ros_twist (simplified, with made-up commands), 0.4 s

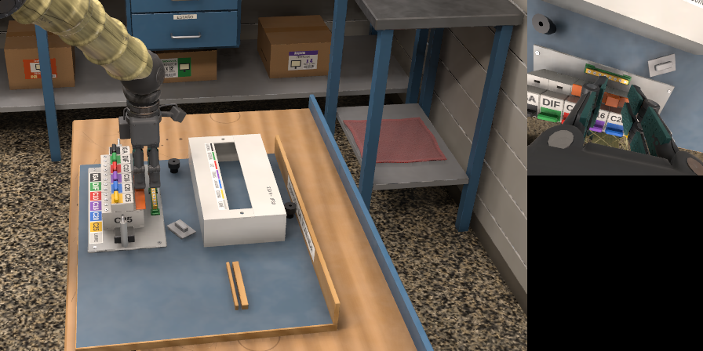R 727 -109 109, 0 -1 -100, -30 -95 1, 34. Camera 260 -1454 1050, 40 73 -55, 89 -46 4

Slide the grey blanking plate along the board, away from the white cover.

twist: {linear: {x: 0.023, y: -0.114, z: 0.020}, angular: {x: 0.00, y: 0.01, z: 0.63}}
gripper: {position: 0.047}
